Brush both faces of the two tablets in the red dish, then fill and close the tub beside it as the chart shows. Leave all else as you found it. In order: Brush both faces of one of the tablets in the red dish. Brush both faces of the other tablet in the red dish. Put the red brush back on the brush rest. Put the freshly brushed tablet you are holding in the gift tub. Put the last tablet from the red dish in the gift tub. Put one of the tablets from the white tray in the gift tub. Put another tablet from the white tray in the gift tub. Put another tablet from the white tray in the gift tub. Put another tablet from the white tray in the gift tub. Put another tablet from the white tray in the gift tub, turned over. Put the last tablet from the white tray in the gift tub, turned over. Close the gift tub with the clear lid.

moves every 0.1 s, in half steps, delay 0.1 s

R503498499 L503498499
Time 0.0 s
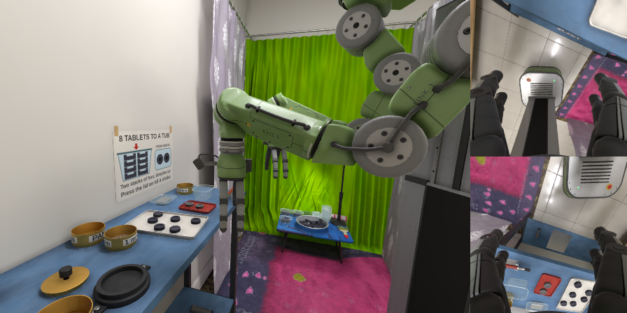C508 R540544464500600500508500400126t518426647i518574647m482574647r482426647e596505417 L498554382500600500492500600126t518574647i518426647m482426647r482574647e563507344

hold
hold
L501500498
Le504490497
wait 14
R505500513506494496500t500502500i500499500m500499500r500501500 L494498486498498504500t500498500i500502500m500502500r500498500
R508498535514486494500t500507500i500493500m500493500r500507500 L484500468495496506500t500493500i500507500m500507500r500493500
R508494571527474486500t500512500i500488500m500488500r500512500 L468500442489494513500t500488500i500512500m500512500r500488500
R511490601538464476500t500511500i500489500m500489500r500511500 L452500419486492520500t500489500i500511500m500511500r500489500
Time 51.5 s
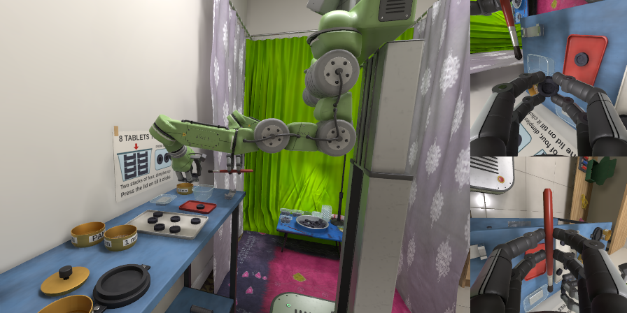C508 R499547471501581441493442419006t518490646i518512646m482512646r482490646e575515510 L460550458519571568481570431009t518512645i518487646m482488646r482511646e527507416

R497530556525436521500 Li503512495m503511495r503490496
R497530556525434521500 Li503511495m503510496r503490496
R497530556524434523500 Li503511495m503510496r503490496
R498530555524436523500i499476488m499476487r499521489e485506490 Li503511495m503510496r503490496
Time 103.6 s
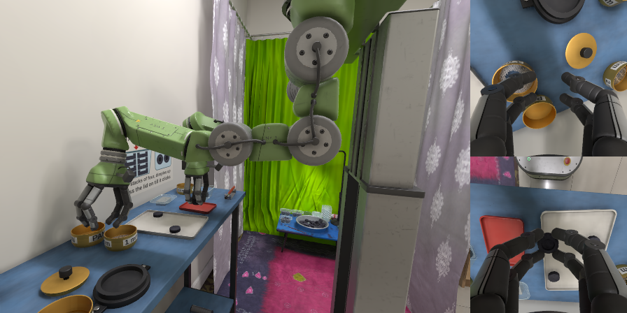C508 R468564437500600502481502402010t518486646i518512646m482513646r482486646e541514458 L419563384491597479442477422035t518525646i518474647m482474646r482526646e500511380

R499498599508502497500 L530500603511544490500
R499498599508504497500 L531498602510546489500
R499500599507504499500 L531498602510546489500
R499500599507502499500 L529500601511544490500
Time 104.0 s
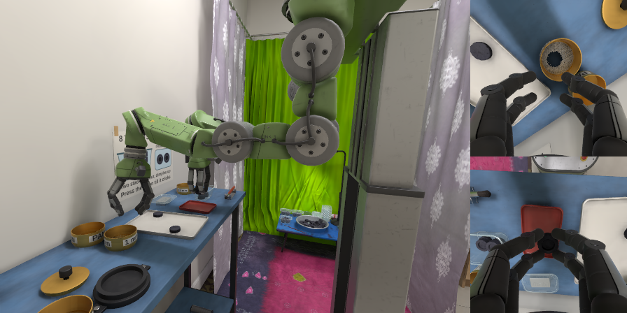C508 R467563458502600507479507403010t518486646i518512646m482513646r482486646e541514463 L425563407493599489417488445035t518525646i518474647m482474646r482526646e501510386

R500500598510502498500 L530506599511544490500
R498496597509504500500 L527512591510540489500
R498494597507504499500 L520516569508530493500
R499494590507502499500 L512516544506520496500
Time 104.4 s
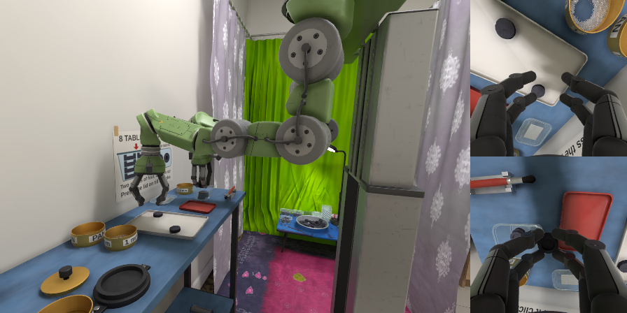C508 R466563480503599512477512404010t518486646i518512646m482513646r482486646e540515467 L431565429498600497403498474035t518525646i518474647m482474646r482526646e499508393

R499494571507502499500 L508510520
R501494545
R501494521504500500500
R502496505
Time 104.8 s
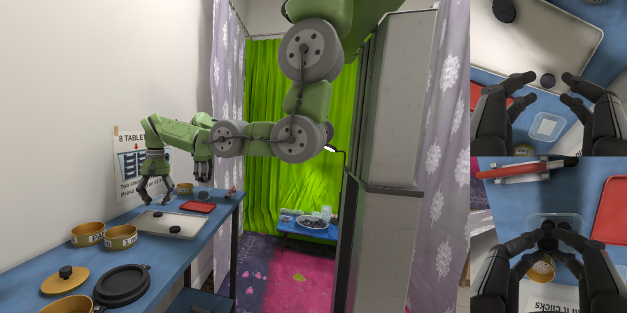C508 R465562496504599515476515404010t518486646i518512646m482513646r482486646e537515471 L433567435500600500401500483035t518525646i518474647m482474646r482526646e499509395

hold
hold
hold
hold
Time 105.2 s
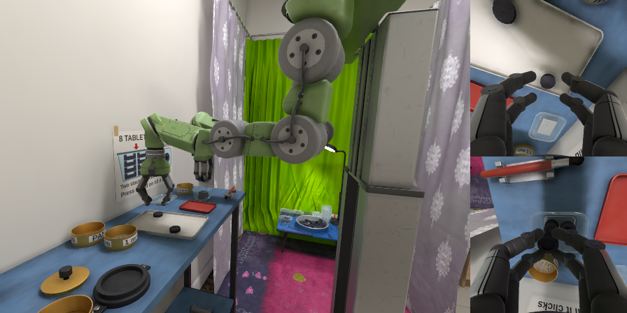C508 R465562497504599516476517404010t518486646i518512646m482513646r482486646e537515472 L433567435500600500401500483035t518525646i518474647m482474646r482526646e499509395

L501498498500502500500
R502498496 L502496496
L503496495500500500500
hold
hold
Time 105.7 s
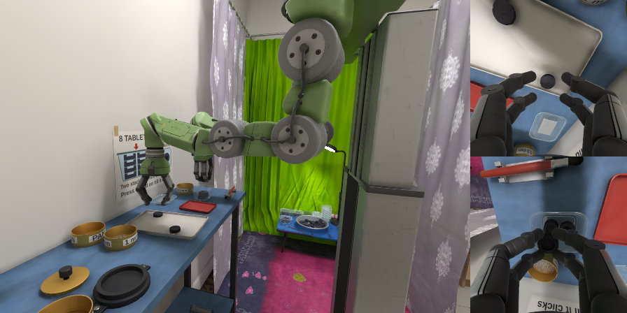C508 R465562497504599516476517404010t518486646i518512646m482513646r482486646e537515471 L433567435500600500401500484035t518525646i518474647m482474646r482526646e499509395

R501500498 L503500499
R503508499 L503510499
R504518500 L503522499
R504530502 L503536499
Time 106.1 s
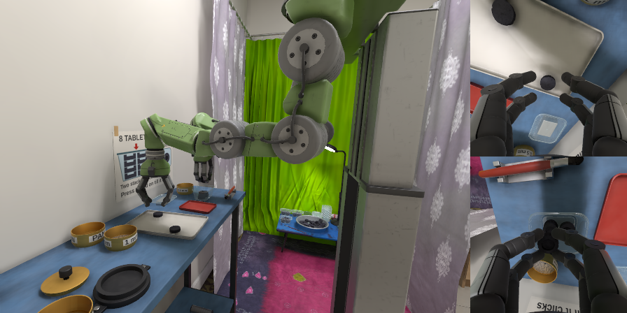C508 R466563497504599516476517405010t518486646i518512646m482513646r482486646e537516471 L433568434500600500401500483035t518525646i518474647m482474646r482526646e499509395

R504538506 L503544499
R504534506 L503542499
R503528504 L503530499t500499500i500503500m500502500r500498500
R502518501 L503518499t500496500i500505500m500505500r500495500
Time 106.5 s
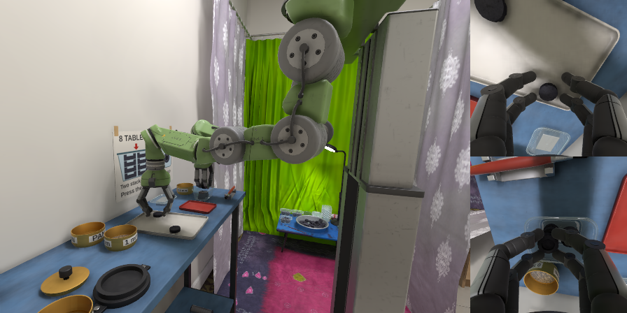C508 R466571498504599516476517405010t518486646i518512646m482513646r482486646e538519472 L433577434500600500401500483035t518525646i518474647m482474646r482526646e499513395

R503508499t500502499i500497499m500497499r500504498 L503512499
R503502499t500501500i500499500m500499500r500501500 Li500505500m500505500r500496500
Rt500499500i500501500m500501500r500499500 Lt500496501i500504500m500499500r500501500
Ri500501500m500501500r500498500 Lt500499501i500501500m500501500r500499500
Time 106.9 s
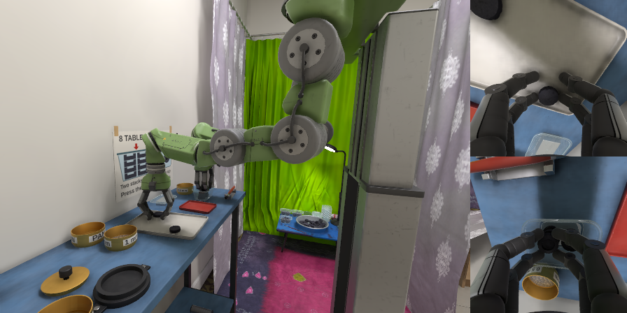C508 R466573498504599516476517405011t518486646i518513646m482513646r482485646e539521472 L433580435500600500401500483026t518522646i518480647m482477647r482523647e499514394

R501500498t500498500i500502500m500502500r500498500 Lt500498499i500504498m500506498r500494498
Rt500497500i500503500m500503500r500497500 Lt500498499i500505498m500508498r500492498
Rt500496500i500503500m500503500r500497500 Lt500496499i500507499m500510498r500490498
Rt500498500 Li500505499
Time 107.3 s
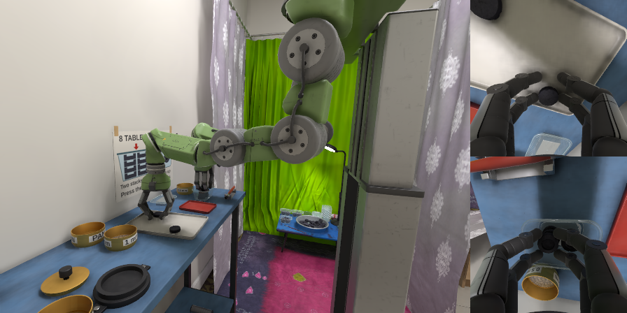C508 R466573498504599516476517405016t518483646i518515646m482516646r482483646e539521472 L433580435500600500401500483019t518519646i518484645m482477646r482523646e499515394

Rt500499500i500503500m500503500
Rt500499500i500503500
hold
hold
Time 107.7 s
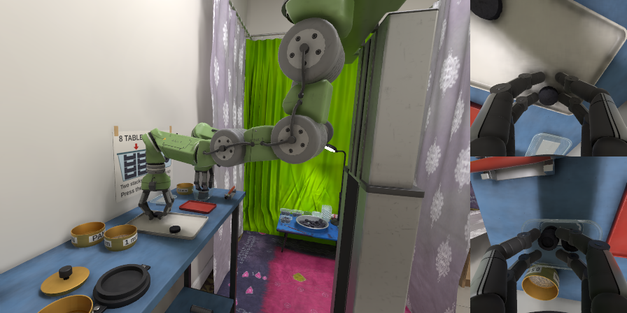C508 R466573498504599516476517405021t518481646i518518646m482519646r482481646e539521472 L433580435500600500401500483012t518516646i518488644m482478647r482522647e499515394

hold
R502486496 L503486499
R501470494497500501500e495496502 L503468499501500498500
R499454488492500503500 L504450500504496495500e494486499
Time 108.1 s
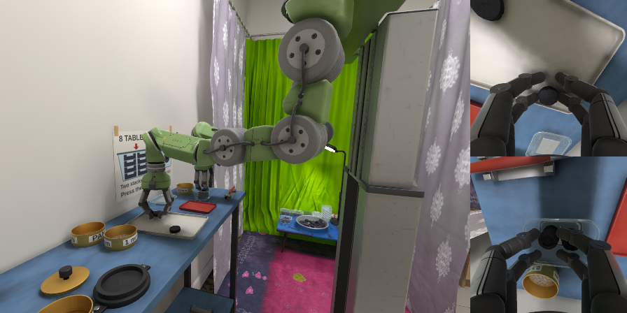C508 R466571498504599516476516404022t518481646i518519646m482519646r482481646e539520471 L433578435500600500401500483012t518516646i518488644m482478647r482522647e500514394

R500446482485500504500t500499500i500501500m500501500r500499500e496486503 L509442500510492489500e489480495
R500454473472500508500 L516448499519484478500
R500470469457500510500 L522462500526478468500
R499476466450500511500 L526470501531476464500
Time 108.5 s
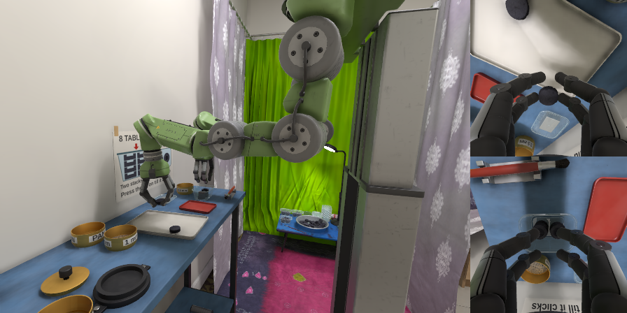C508 R465562493499600500475499403024t518480646i518520646m482520646r482480646e538517473 L436567435511599511404514475012t518516646i518488644m482478647r482522647e498510393

R497478465449500513500 L528472502534474461500
R499478464448502515500 L530474501534472461500
R499478464448502515500 L530474501534472461500e492498470
R499480464448500515500 L530474501534474461500e496516471
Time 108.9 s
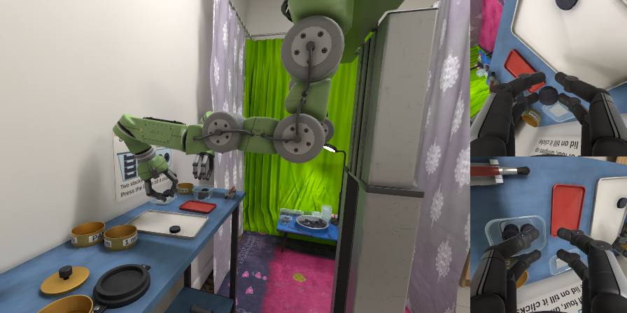C508 R465557484489592462477461411024t518480646i518520646m482520646r482480646e540513476 L443561437532586539418546465012t518516646i518488644m482478647r482522647e496505387

R499482464448500515500 L530476501534474461500e502518472
R499482464447500512500e502510514 L530478501534474461500e509514473
R499480462447500512500e500514513 L532476502534474461500e517522475
R499482462448500515500 L532476502534474461500
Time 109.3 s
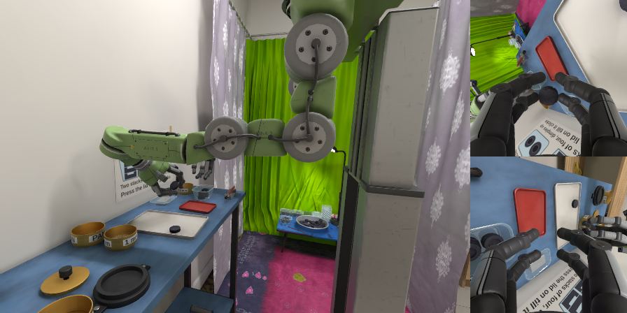C508 R464552475481569430482428433024t518480646i518520646m482520646r482480646e542513479 L449555438543562566443575467012t518516646i518488644m482478647r482522647e497508381

R499482462448500515500 L532476502533474463500
R499482462448500515500 L534476503533474463500
R499482462448502515500 L533478505534474461500
R499482462448502515500 L533478505534474461500
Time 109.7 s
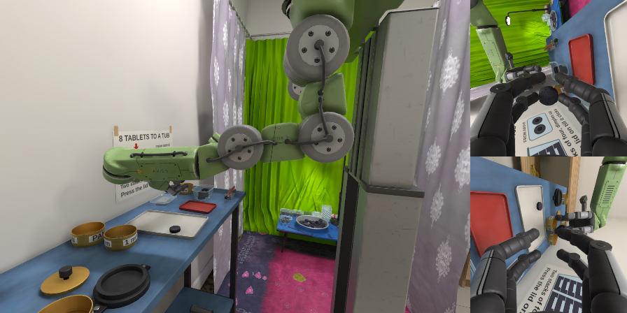C508 R463547466475536410491407466024t518480646i518520646m482520646r482480646e543516481 L456549440540531586472594480012t518516646i518488644m482478647r482522647e504512376

R498484463451500514500 L533478505533474465500
R498486472462500510500e493508501 L527482504525480472500e548526492
R501492480475500506500e496506498 L519490502516488481500e531522495
R501496489488500503500 L511494501509494491500e514510498
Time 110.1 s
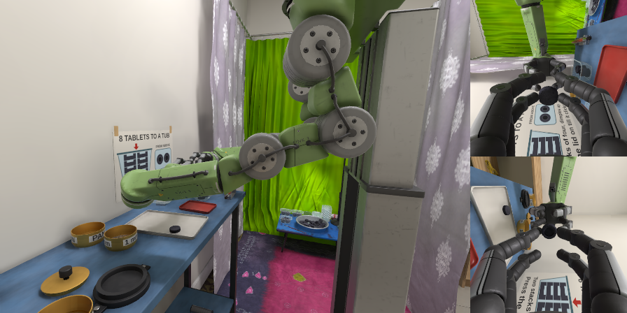C508 R462543459473503404499400497024t518480646i518520646m482520646r482480646e542520480 L461544441529503596497600497012t518516646i518488644m482478647r482522647e515516373

R502498496496500503500 Le503502499
hold
hold
hold
hold
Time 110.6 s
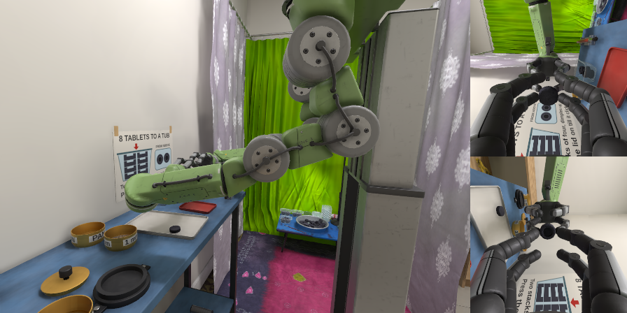C508 R462543459473499404500400501024t518480646i518520646m482520646r482480646e542520480 L462543441527500596500600500012t518516646i518488644m482478647r482522647e517517373

hold
L504500502
hold
L503500499
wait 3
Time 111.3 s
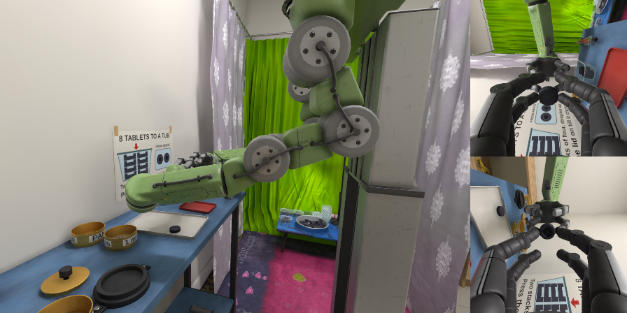C508 R462543459473499404500400500024t518480646i518520646m482520646r482480646e542520480 L462543441527500596500600500012t518516646i518488644m482478647r482522647e518518373

R499500488
R494500475
R491500464
R490502457
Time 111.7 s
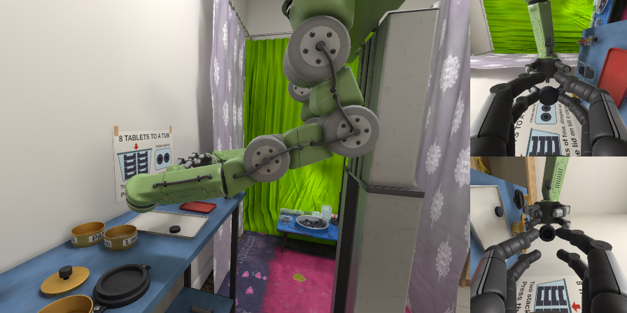C508 R461543455473499404500400500024t518480646i518520646m482520646r482480646e542521479 L462543441527500596500600500012t518516646i518488644m482478647r482522647e518518373

R490502460
R492500470t500502500i500498500m500498500r500502500
R496498480t500504500i500496500m500496500r500504500
R499498488501502498500i500496500
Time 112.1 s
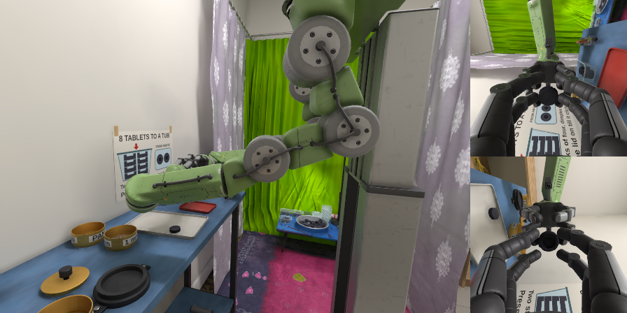C508 R459544448473500404500400500023t518481646i518519646m482519646r482481646e543522477 L462543441527500596500600500012t518516646i518488644m482478647r482522647e518518373

Rt500504500i500496500m500496500r500504500
R501498498500500500500t500504500i500496500m500496500r500504500
Rt500502500i500496500m500496500r500504500
Ri500497499m500498499r500502499
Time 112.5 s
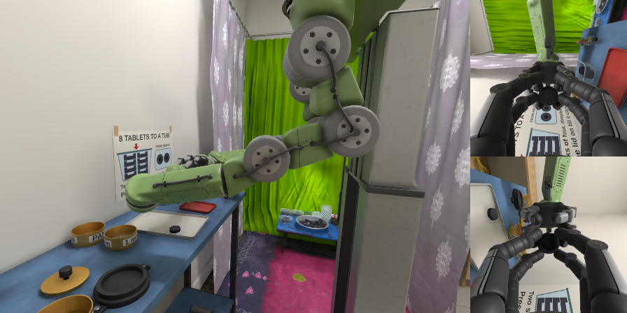C508 R458543447473500404500400500015t519484647i518516647m482515646r482485646e543522476 L462543441527500596500600500012t518516646i518488644m482478647r482522647e518518373

R503500499t500502499i500495498m500497499r500503499
Rt500505499i500494498m500496499r500504499
Lt500502501i500494502m500504499r500495499
Rt500504499 Lm500505499
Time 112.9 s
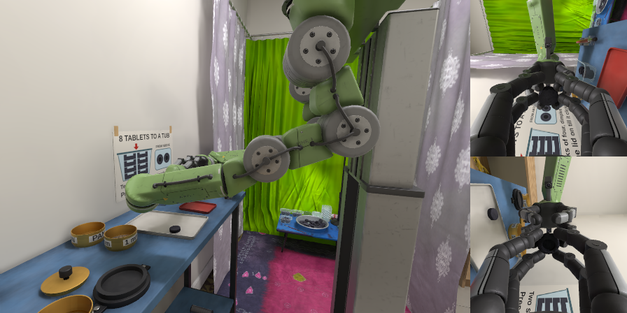C508 R459544447473500404500400500013t519485647i518515646m482513646r482487646e543522476 L462543441527500596500600500012t518516646i518488644m482478647r482522647e518518373

Rm500497499 Lt500506501i500491502m500502499r500498499
Lt500510500i500489501m500497499r500503499
L501498498m500496499r500503499
Lm500496499r500503499
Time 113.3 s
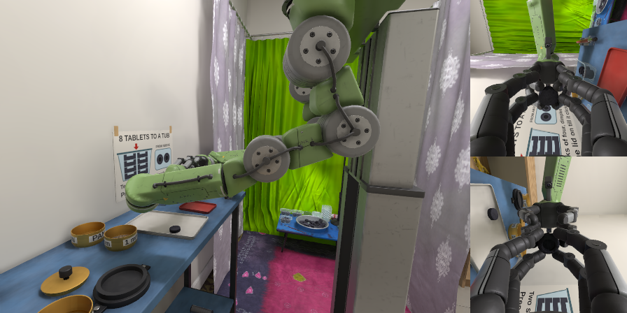C508 R459544447473500404500400500012t519486647i518514646m482512646r482487646e543522476 L462543441527500596500600500030t518524647i518478647m482476647r482524647e518518373

Lm500497500
Lr500501500
hold
R502498501 L502500496
R505498513502500501500 L498500486
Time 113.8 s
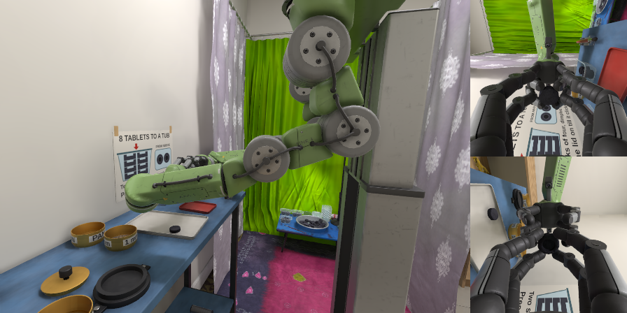C508 R459544447473500404500400500012t519486647i518514646m482512646r482487646e543522476 L462543441527500596500600500038t518527646i518473647m482473646r482527646e517517373

R509500527505500498500 L493498472
R511504541518500495500 L489498455499502502500
R511510550530500492500 L485502444494502504500i500501500
R510512554544498488500 L486508451483506512500t500497499i500506498m500505499r500495499
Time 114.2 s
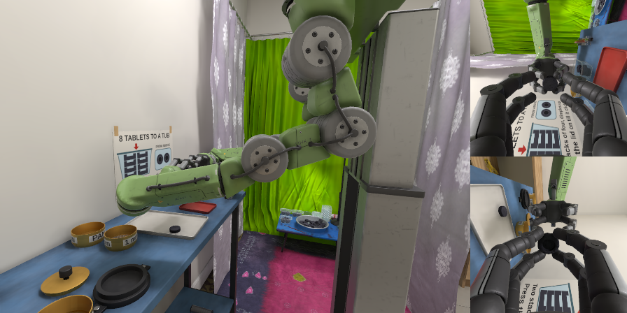C508 R460545454473510404497400491012t519486647i518514646m482512646r482487646e543521477 L460543434528502596499600499038t518527646i518473647m482473646r482527646e516517372

R508516548552498485500 L490512466471512519500t500499500i500501500m500501500r500499500
R506516547556500485500 L493516479464514525500t500497499i500505499m500504499r500496499
R507516546554500484500 L494520486460514527500t500501501i500497501m500499501r500502501
R507516546554498484500 L494520488457516528500
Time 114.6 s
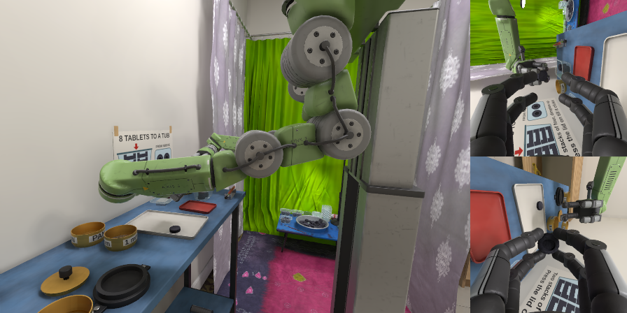C508 R461550465476547415487412454012t519486647i518514646m482512646r482487646e543517479 L457548427533527591484596478032t518525646i518477646m482476646r482524646e512515370

R507518546556498485500 L494520488457516528500t500501501m500498501
R505518545555498487500 L494520488457516528500
R506518543553500486500 L494520488457514528500
R506518543556500485500 L496520489457514528500
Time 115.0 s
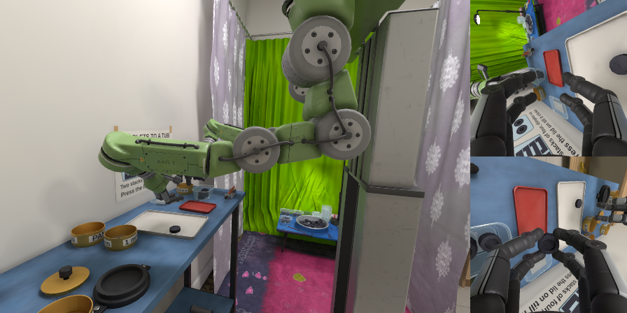C508 R463555476484579441480439423012t519486647i518514646m482512646r482487646e541514478 L456554424534560572461579452036t518526647i518474647m482474647r482526647e512513372

R506518543556498485500 L496522489457516528500
R506520543554498484500t499504498i500494498m500496498r500504498 L496522489457516528500
R505520540552500485500m500495498r500505498 L496522489457514528500
R505516531541500489500 L496522489457514528500
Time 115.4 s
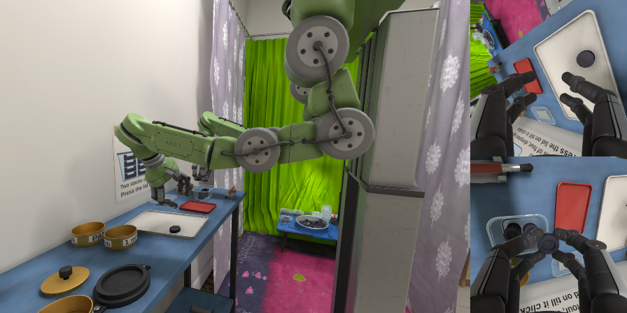C508 R464560487495597478476477406012t519486646i518514646m482512646r482487646e539514476 L454559420525586545441550437036t518526647i518474647m482474647r482526647e513513376

R504508520528500493500r500504499 L498524490457516528500
R503506508514500498500t500503499i500495498m500497499r500502499 L498524490459516529500
L498522490460514527500
R503500499 L499516493470510521500
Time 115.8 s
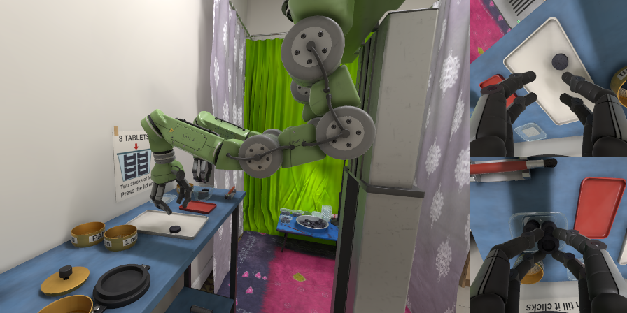C508 R464562491498600495475495403012t518486646i518514646m482512646r482487646e538515474 L453565417509599514426516434036t518526647i518474647m482474647r482526647e517517379

Ri500496499 L500510496480506515500
Re499498502 L500506496489504508500e502516505
hold
L503498499500500500500
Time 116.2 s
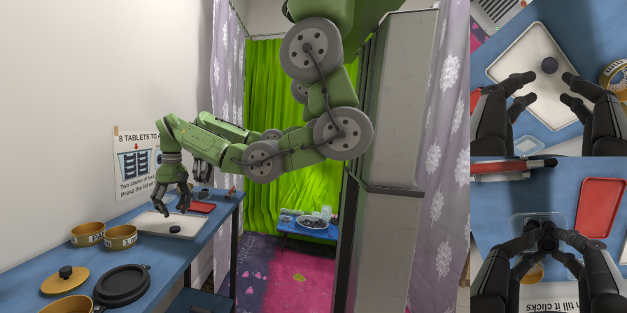C508 R464562491498600495475495403012t519486646i518514646m482512646r482487646e538515473 L452567416500600500423500437036t518526647i518474647m482474647r482526647e519521381

hold
hold
R503506499 L503510499500504500500
R504516497 L503524499500508500500
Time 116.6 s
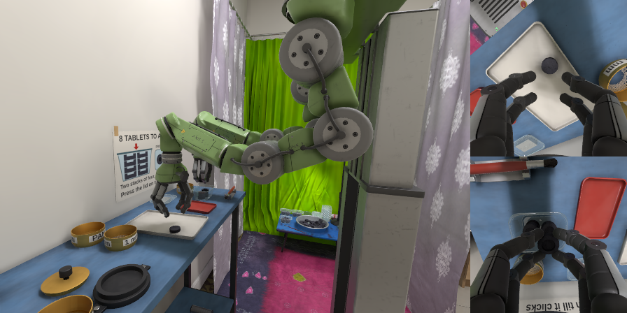C508 R464562491498600495475495403012t519486646i518514646m482512646r482487646e538515473 L452567416500600500423500437036t518526647i518474647m482474647r482526647e519521381

R502528496 L503536499500510500500
R502534496501500498500 L503542499500510500500
R501530498 L503540499500508500500
R501524498500500500500 L501530498t500497500i500503500m500503500r500497500
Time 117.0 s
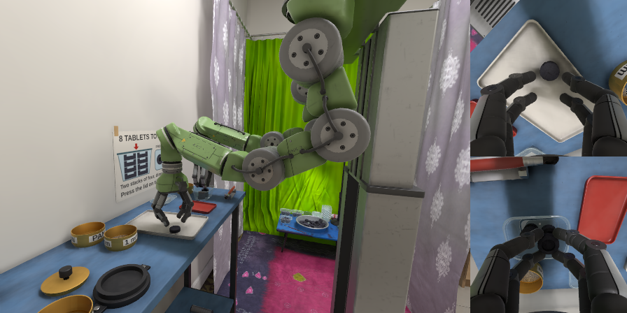C508 R464568491499600495475495403012t519486646i518514646m482512646r482487646e538518473 L453576416501600500418500443036t518526647i518474647m482474647r482526647e520525381

R501514498 L501518498t500495500i500505500m500505500r500495500
R503508499t500502499m500498499 L503510499t500495500i500505500m500505500r500495500
Rt500501500i500499500m500499500r500501500 L503506499t500498500i500502500m500505500r500495500
R503502499t500499500i500501500m500501500r500499500 Lt500498499i500504499m500503499r500497499
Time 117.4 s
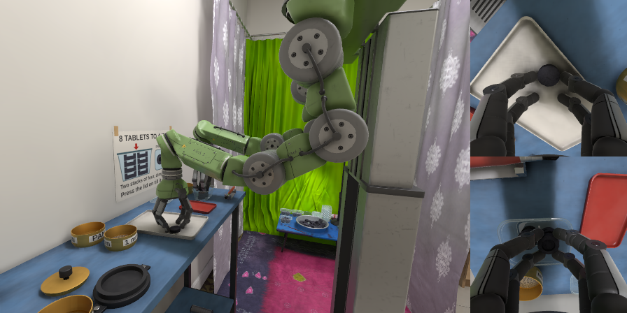C508 R464572490499600495475495403012t519486646i518514646m482512646r482487646e538520473 L453580416500600500418500443030t518523647i518476647m482478647r482522647e520527380

Rt500499500i500502500m500501500r500498500 Lt500495498i500508498m500506498r500494498
Rt500498500i500502500m500502500r500498500
Rt500497500i500503500m500503500r500497500 Lt500494499i500508498m500504499r500496499
Rt500496500i500503500m500504500r500497500 L503500499
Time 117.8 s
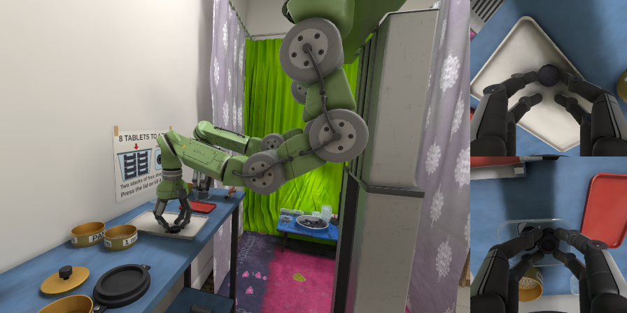C508 R464572490499600495475495403016t519484647i518516647m482514646r482485646e539520473 L453580416500600500418500443029t518522646i518477647m482484645r482516645e520527380

Ri500503500
Rm500503500r500498500
Rr500498501
Rm500502501
R501496498 L503498499
R503486499r500499500 L501488498
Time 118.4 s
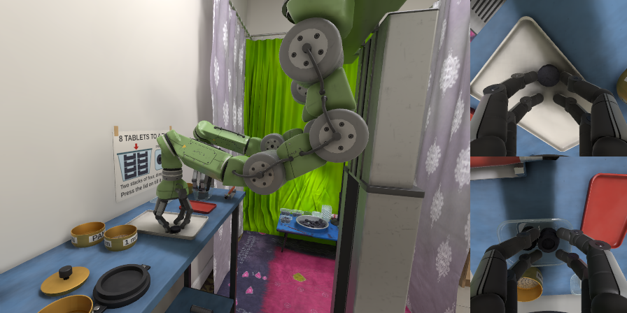C508 R464572490499600495475495403023t519480647i518519647m482518646r482481647e539520473 L453580416500600500418500443029t518522647i518477647m482485645r482515645e520527380

R503472499497500501500 L500472500
R502456496492500503500 L501452503504498497500
R503450490482500505500t500499500i500501500m500501500r500499500 L502442505510496494500
R501458479469500509500 L501448512521492484500
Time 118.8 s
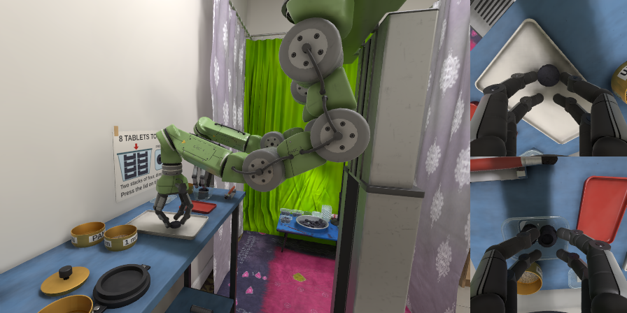C508 R464566490498600493475492403023t519480647i518519647m482519647r482481647e539517473 L453574416501600501418501443029t518522647i518477647m482485645r482515645e520524381

R500470471456502512500 L500462518532486475500
R500476469452500512500 L498468523537484474500
R498476468449500513500 L499472526540484473500
R499478466448500515500 L499474524541484471500
